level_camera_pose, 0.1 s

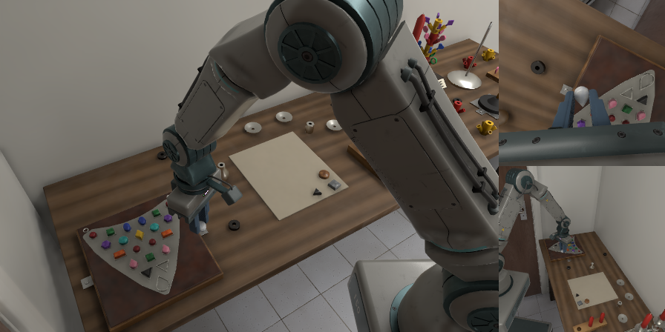R -89 650 476, 0 100 0, -50 0 -87, 20. Base. Camera 746, 2 71 70, 100 -2 0
R478663369500600500450500413020 B500500500

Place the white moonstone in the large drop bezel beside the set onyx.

R471664359500600499428500430000
